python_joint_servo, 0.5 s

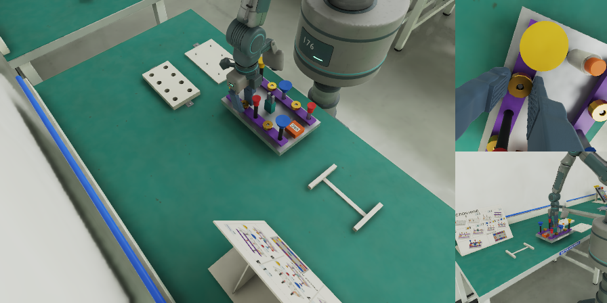R joints -5 43 116 -1 25 -90, 499 40 896, -5 -1 -100, -99 -9 5, 27. Torso joints 281. Base. Camera 941 550 1652, -31 -45 -84, -79 61 -3
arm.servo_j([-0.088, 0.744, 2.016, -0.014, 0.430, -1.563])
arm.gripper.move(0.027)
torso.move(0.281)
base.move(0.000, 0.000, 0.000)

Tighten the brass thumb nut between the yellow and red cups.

arm.servo_j([-0.087, 0.745, 2.015, 0.027, 0.432, -1.330])
arm.gripper.move(0.018)
